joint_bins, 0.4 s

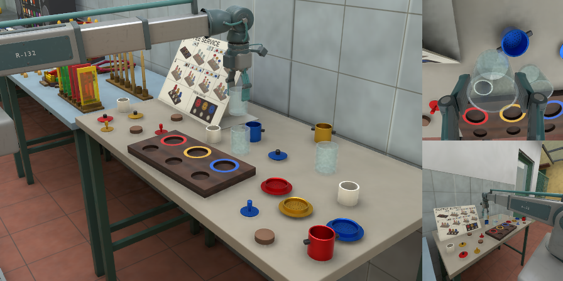R joints 15 93 152 152 0 -93 -15, 788 -200 145, 0 0 -100, 0 -100 0, 56. Torso joints 637. Base. Camera -66 -1235 585, 53 74 -41, 81 -59 -2

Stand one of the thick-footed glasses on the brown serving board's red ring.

127 127 92 92 128 129 129 124 128 128 128 128
